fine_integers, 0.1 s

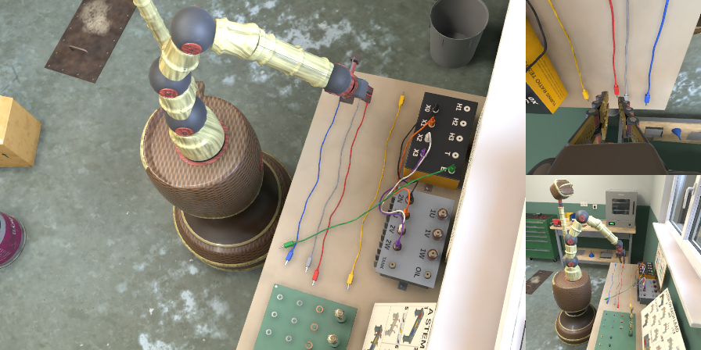R 556 122 97, 24 33 -91, -95 30 -14, 19. Camera 609 -799 1788, -19 35 -92, 98 9 -17
55568,12182,9692,-16506,21804,1722,1913

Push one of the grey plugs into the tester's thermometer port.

52847,15048,7063,-14456,22081,2045,1914
